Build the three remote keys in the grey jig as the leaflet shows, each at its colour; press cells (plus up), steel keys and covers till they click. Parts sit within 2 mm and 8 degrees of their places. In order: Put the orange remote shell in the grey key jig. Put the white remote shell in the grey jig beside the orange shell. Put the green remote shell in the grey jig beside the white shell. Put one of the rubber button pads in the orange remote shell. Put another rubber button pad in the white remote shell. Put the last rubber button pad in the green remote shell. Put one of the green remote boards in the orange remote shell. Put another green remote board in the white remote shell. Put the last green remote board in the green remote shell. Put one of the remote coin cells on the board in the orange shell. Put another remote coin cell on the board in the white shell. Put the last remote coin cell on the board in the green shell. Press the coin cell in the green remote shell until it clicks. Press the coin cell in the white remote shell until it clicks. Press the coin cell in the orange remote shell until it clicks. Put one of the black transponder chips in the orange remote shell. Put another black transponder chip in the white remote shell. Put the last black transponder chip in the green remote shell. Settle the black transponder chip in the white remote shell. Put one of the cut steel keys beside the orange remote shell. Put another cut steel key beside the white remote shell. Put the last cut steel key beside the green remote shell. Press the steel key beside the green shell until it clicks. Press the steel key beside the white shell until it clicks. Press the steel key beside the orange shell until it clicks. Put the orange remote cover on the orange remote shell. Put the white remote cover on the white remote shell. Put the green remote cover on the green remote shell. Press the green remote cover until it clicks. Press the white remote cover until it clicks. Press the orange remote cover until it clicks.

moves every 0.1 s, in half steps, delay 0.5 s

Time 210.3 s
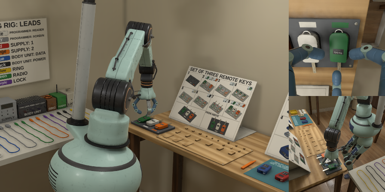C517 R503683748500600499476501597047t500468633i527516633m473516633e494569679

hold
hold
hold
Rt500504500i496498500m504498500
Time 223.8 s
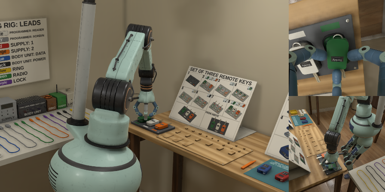C517 R503687749500600500500500600039t500473633i524515633m477514632e494571680

hold
R500502500
R500506500498496501500
R502510499t500504498
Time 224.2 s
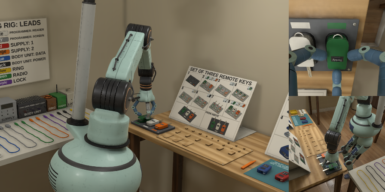C517 R503686749500600500476500597039t500473633i524515633m477514632e494571680

R502510499500498500500
hold
R500502500
hold
hold
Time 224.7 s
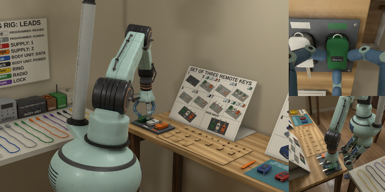C517 R503686749500600500475500597039t500472633i524515633m477514632e494571680

Rt500502499i498498499m501500500
Rt500499500i499500500m500499500
Rt500498500i502501500m498501500
Rt500496500i503502500m497502500
Rm497502500
Ri502501500
hold
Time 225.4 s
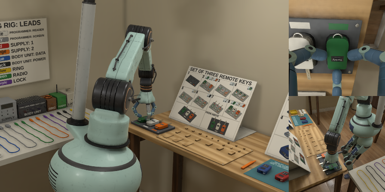C517 R503688749500600500474500597039t500473633i524515633m477514632e494572681

Ri500499500m499500501
R500496500
R500488500m499500501
R504472499
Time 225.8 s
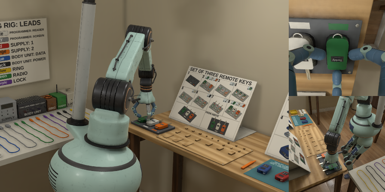C517 R503688749500600500474500597045t500469633i527516633m475515632e494572681

R513454494500502500500
R528446487500504500500
R543452480500504500500
R545470479
R533490483500504500500
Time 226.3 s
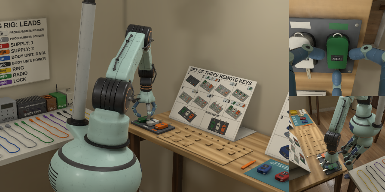C517 R503687749500600500474500597047t500469633i527516633m473515633e494571680

R518502490
hold
hold
R500500500
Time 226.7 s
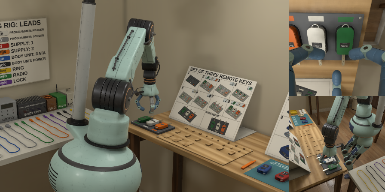C517 R509677746500600500476500597047t500469633i527516633m473515633e496564676

hold
R496502501t500504500i495497500m505497500
R490502503
R484502506
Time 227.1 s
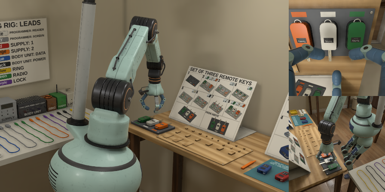C517 R513675744500600500478500598047t500469633i527516633m473515633e499562674

R483502504t500506500i495497500m505497500
R483504504i495497500m505497500
R483506504t500505500i495497500
R483508504t500503500i495497500m505497500
R484508503t500503500i495497500m505497500
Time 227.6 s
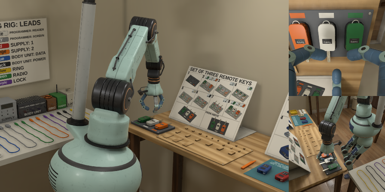C517 R512676744500600500478500598040t500471633i524514633m476514633e498563674

R485508504t500504500i495497500m505497500
R485510504t500504500i495497500m505497500
R485512504t500504500i495497500m505497500
R487512503t500505500i495497500m505497500
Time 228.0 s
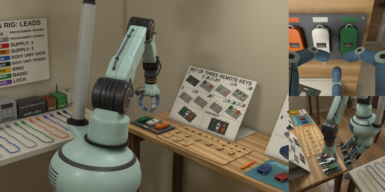C517 R508677745500600500478500598027t500477633i518510633m482510633e496563675

R487512503t500505499i495497499m505497499
R487512503t500505499i495497499m505497499
R490514503t500505500i495497500m505497500
R491516502t500505500i496498500m504498500
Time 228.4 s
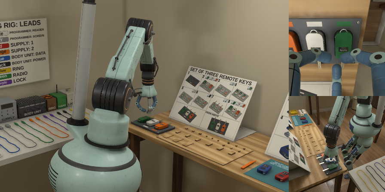C517 R505679746500600500478500598015t500482633i513507633m487507633e495564677

R494518502t500505500
R498518501t500505500
R500518500t500501499i497499498
R500516500t500503498i494497496m506497496
